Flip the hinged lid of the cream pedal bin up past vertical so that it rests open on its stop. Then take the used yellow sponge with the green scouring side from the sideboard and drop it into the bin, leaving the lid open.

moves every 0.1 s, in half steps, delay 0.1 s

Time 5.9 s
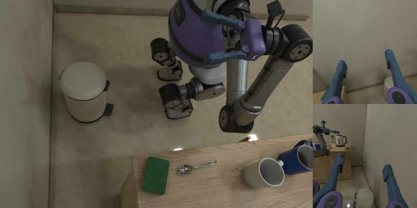C561 R477590488490507401402517511100e509658566 L543588341400507498497487599100e602663326

hold
L491508504
L476522509498502498500
L458538516499504496500
L443554521497506495500
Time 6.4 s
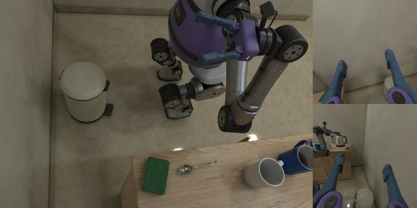C561 R477590488490507401402517511100e509658566 L540592342400508499498488599100e602665327

L435568527497508495500
L434576531497510493500
L438578534495510493500
L440580534495510493500
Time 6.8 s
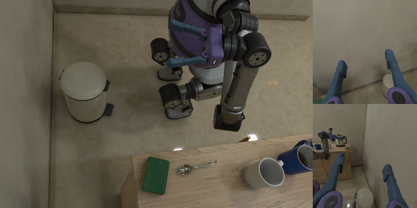C561 R477590488490507401402517511100e509658566 L526607349401513505503490599100e601675333

L442582535495510493500
L445584538495510493492
L451586539496510491500
L455588538496512491480
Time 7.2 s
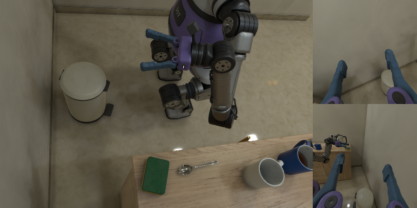C561 R477590488490507401402517511100e509658566 L513625357402518511510494599100e602685340

L457590538496512491500
L459592539496512491488
L465592542496512491500
L467594540496512491487
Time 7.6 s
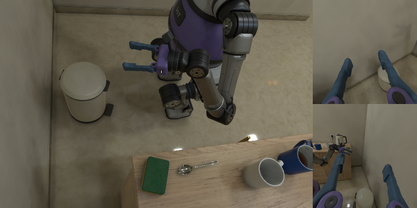C561 R477590488490507401402517511100e509658566 L503645365405525519519496598069e606693348

L471594541496512491500
L473596541496512491488
L477596542494512491500
L479596541494512491487
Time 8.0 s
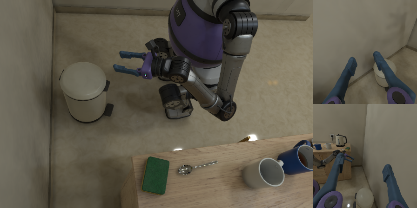C561 R477590488490507401402517511100e509658566 L497666374409532527528498596045e610698355

L481596541496512491500
L483598541496512491487
L488598540494510491500
L491598541496510491488
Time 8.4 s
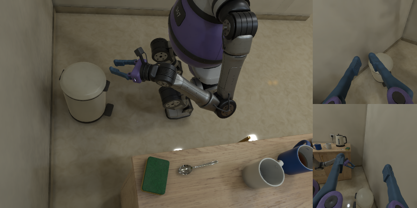C561 R477590488490507401402517511100e509658566 L493688384414539533536500593021e612701360

L492598539496512491500
L494598540496512491490
L496598540496510491500
L500600539495510493500
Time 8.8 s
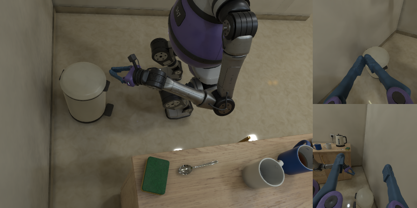C561 R477590488490507401402517511100e509658566 L491710393420546539544500590000e613703364

L501600537495510493500
L502600537496510491500
L505600536496510491500
L507600534495510493500
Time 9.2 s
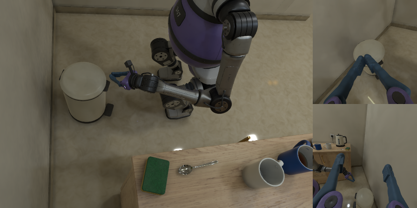C561 R477590488490507401402517511100e509658566 L491732401426552543550500586000e612705367

L508600532495508493500
L510600533497508493500
L512600531497506495500
L513602527e486512528
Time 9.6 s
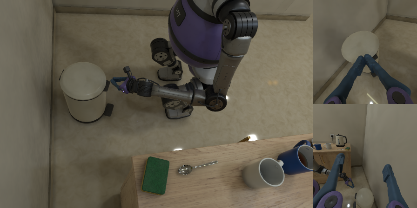C561 R477590488490507401402517511100e509658566 L493755408432556546556500583000e609706371

L515600526e484512529
L516598522e481510525
L515584515e481510523
L512564511e485508523
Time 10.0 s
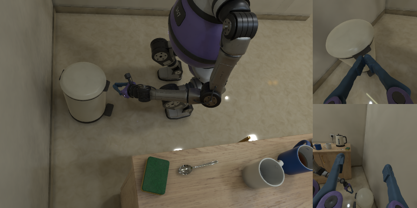C561 R477590488490507401402517511100e509658566 L496776414432557546556500583000e605709376

L507538506
hold
hold
hold
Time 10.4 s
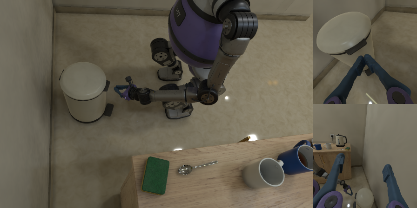C561 R477590488490507401402517511100e509658566 L497783415432557546556500583000e603710380

L500504500500502500500
L491522502
L481540502
L474548507
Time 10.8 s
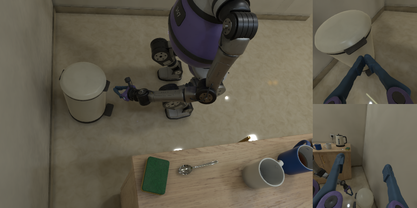C561 R477590488490507401402517511100e509658566 L496787415432557547557500582000e601710381

L468546506
L466534507
L468518508
L474498507
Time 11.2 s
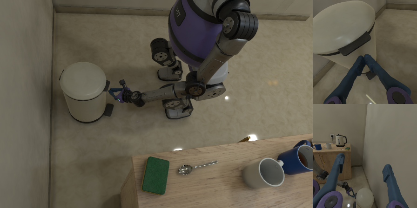C561 R477590488490507401402517511100e509658566 L489795416432557547557500582000e588711390

L481482502
L488468500
L496460501
L496450499
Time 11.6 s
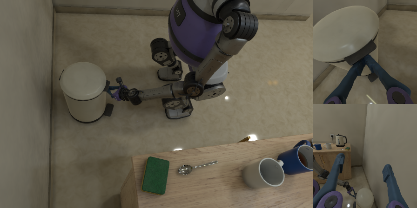C561 R477590488490507401402517511100e509658566 L486790417433557547557500582000e586711388

L491438502e523494458
L483428505e514492464
L472418506500498500500e505494475
L458412508500496500500e497498493
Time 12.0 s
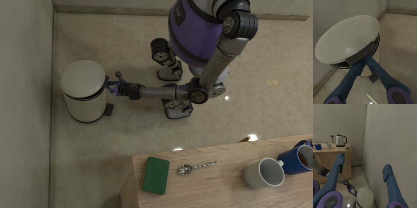C561 R477590488490507401402517511100e509658566 L483776417433557546557500582000e591709380

L451412508500494500500
L445414509500492500500
L441416510500490500500
L434420511500488500500
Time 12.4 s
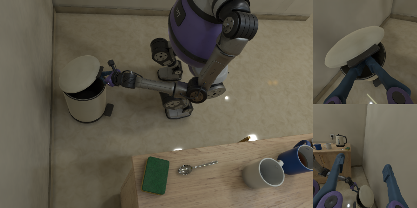C561 R477590488490507401402517511100e509658566 L473758419430558543552500585000e589709380

L430424512500488500500
L428430514500488500500
L426436513500488500500
L421442514500488500500
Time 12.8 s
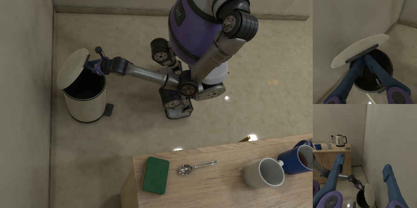C561 R477590488490507401402517511100e509658566 L457742422427558536544500590000e579709388

L418448514500488502500
L418456514500488502500
L419466514500490500500
L428476514500494500500
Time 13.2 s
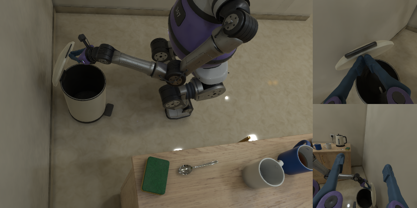C561 R477590488490507401402517511100e509658566 L439731425424557529536500593000e563704396

L438482512500496500500
L451488508
L458492506
L466496505
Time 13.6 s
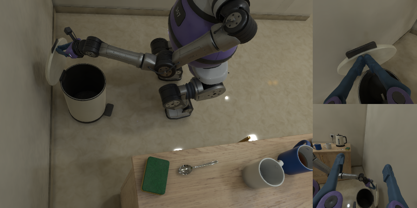C561 R477590488490507401402517511100e509658566 L426727427423558528534500594000e549695400

L470498506
L474500507
L478498506
L487498501
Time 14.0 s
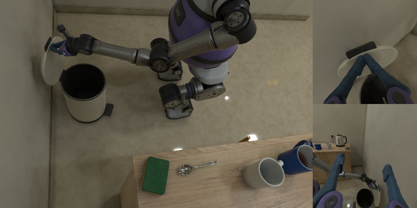C561 R477590488490507401402517511100e509658566 L420727428423558528534500594000e542688402

hold
hold
L512488492
L528474481500496502500
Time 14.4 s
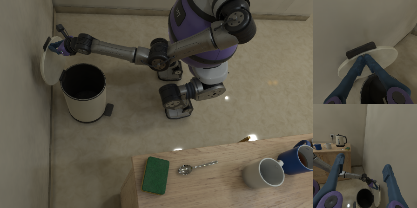C561 R477590488490507401402517511100e509658566 L419727428423558528534500594000e540687402

L546460467500490500500
L557446453500482500500e556544456
L561438441500478500500e545520391
L564438440500476500500e523476331
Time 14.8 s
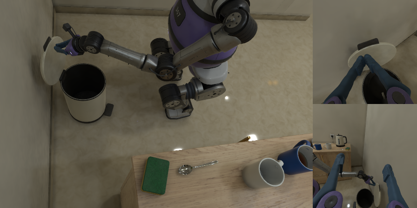C561 R477590488490507401402517511100e509658566 L430716420420557520524500597000e550696397

L566442438500476500500e505428309
L567446434500474498500e497394326
L564450428502472498500e498386361
L563450425502470498513e507402397
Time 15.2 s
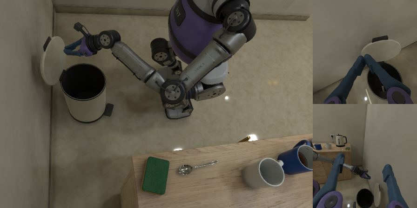C561 R477590488490507401402517511100e509658566 L444703407418557504505501600000e553683360

L563448423500470498500e520426424
L561444423500470498524e528452445
L559446422500468498500e531468457
L559446422500466498512
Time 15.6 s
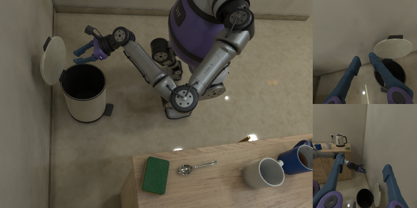C561 R477590488490507401402517511100e509658566 L458691390419557486483500598024e557667342

L559446422500466500500
L559448420500466500512
L560448418500466498500
L559448420498466498511
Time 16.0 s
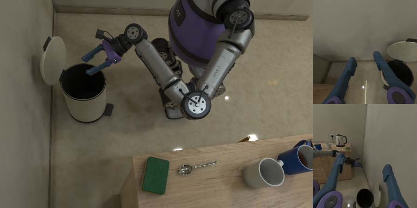C561 R477590488490507401402517511100e509658566 L471680374425557467459499591047e565662335

L562450419498464500500
L560452418500464500512
L560452418500466498500e536462473
L560452416500466498512
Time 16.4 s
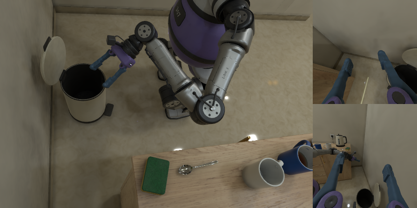C561 R477590488490507401402517511100e509658566 L484669356436557449437499578068e572656329

L563454415500466500500
L562458417498468500505
L560458416498468500500
L560460416500468500500
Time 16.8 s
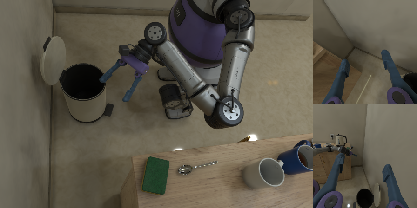C561 R477590488490507401402517511100e509658566 L498659338450557435420500561084e582648323

L560462416500468498500
L560466416500470498500
L561468415500472500500
L563472413498474500500
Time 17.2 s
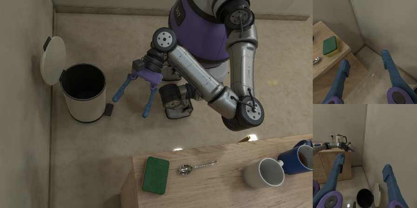C561 R477590488490507401402517511100e509658566 L511651320467558425409500541084e594640320

L561476413498474500500
L561482413500476500500
L559492412500480500500
L556500416500486500500
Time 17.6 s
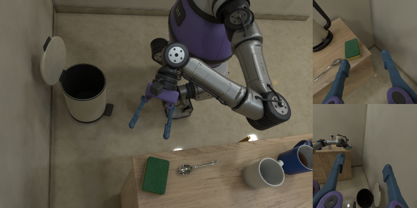C561 R477590488490507401402517511100e509658566 L525647300481557420403500523084e608631320

L544510434500492500500e555464511
L532514454
L517510475
L506504491
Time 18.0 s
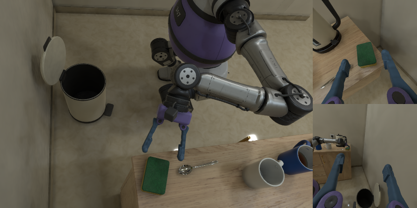C561 R477590488490507401402517511100e509658566 L534649287485557419402500518084e621623322

hold
hold
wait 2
L498500502
hold
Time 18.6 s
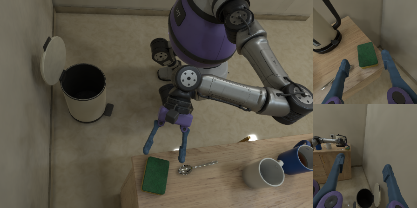C561 R477590488490507401402517511100e509658566 L534649287485557419402500518084e622622323

hold
hold
L496512491
L492526480
L490538471
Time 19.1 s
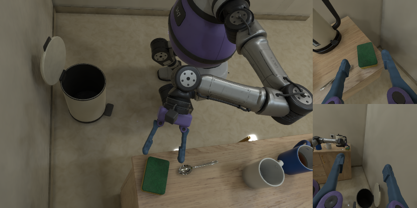C561 R477590488490507401402517511100e509658566 L533650286485557419402500518084e621622322

L490540467
L491540463
L493538464
L494530470
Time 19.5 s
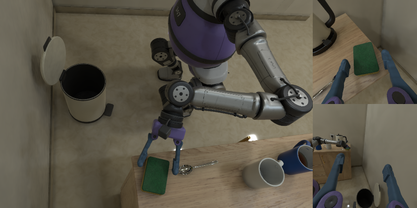C561 R477590488490507401402517511100e509658566 L531658279485557419402500518084e619623322

L497520477
L499510487
hold
hold
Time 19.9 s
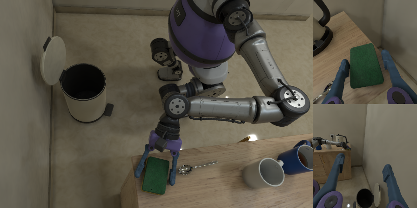C561 R477590488490507401402517511100e509658566 L530663274485557419402500518084e618624322

L500500500500500500460
L500500500500500500460
L500500500500500500460
L500500500500500500466
hold
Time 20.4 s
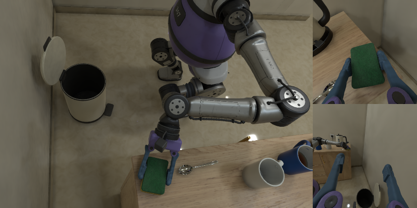C561 R477590488490507401402517511100e509658566 L530663274485557419402500518052e618624322

hold
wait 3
L500502500500500500496
hold
hold
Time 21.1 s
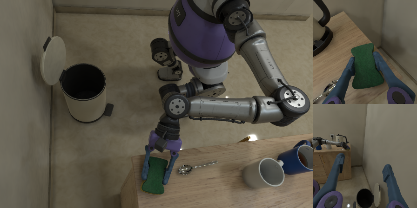C561 R477590488490507401402517511100e509658566 L530663274485557419402500518042e618624322

L498478510
L493456523500502500500
L480446549500512500500
L468454575500522500500
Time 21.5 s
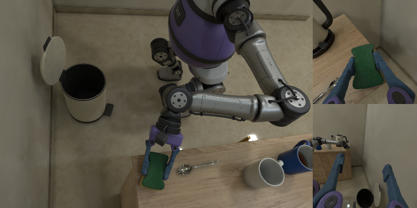C561 R477590488490507401402517511100e509658566 L529657278484557420402500520042e618624322

L460474592500530500500
L455494599500532500500
L453512600500534498500
L453524599500536498500
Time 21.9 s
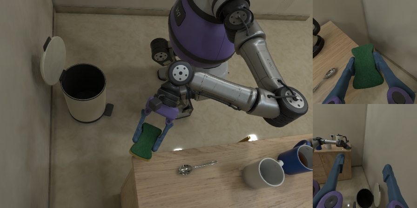C561 R477590488490507401402517511100e509658566 L520653298466557425409500541042e617625321

L456532595500538500500
L456536593502538500500
L457540589502538500500
L458542585500538500500
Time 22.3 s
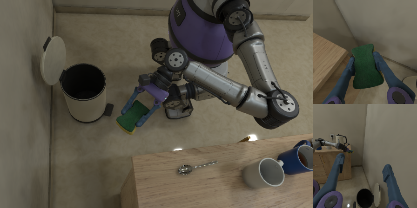C561 R477590488490507401402517511100e509658566 L510660319447558438424501565042e613628320

L458544583500540498500
L461546582502540498500
L461548580502538500500
L461550578500538500500
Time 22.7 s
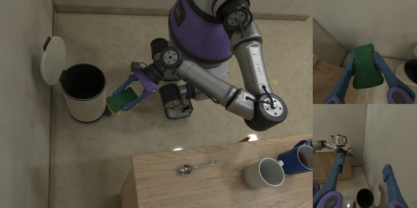C561 R477590488490507401402517511100e509658566 L501670337432559456446501584042e608633320

L462550576500538498500
L464552574500538500500
L464556574502538500500e471528504
L464558574502540498500
